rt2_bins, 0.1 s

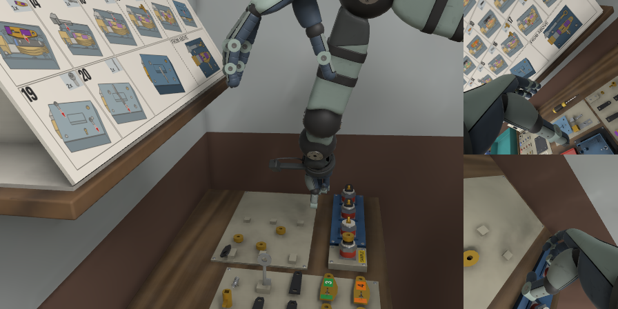R 416 -412 864, 0 0 -100, -15 -99 0, 29, tips 12 11 91, 13 68 92, 5 36 62, -8 34 55. L 488 22 1233, 0 0 -100, -100 0 0, 81, tips 13 10 103, 18 -89 104, 3 -89 105, -11 -90 102. Base. Camera 494 501 1320, 10 -93 -34, -99 -9 -6

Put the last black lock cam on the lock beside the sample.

0 143 137 127 128 128 128 163 128 128 128 128 128 128 128 128 128 128 128 128 128 128 128 128 128 128 0 128 128 128 128 128 128 128 128 128 128 128 128 128 128 128
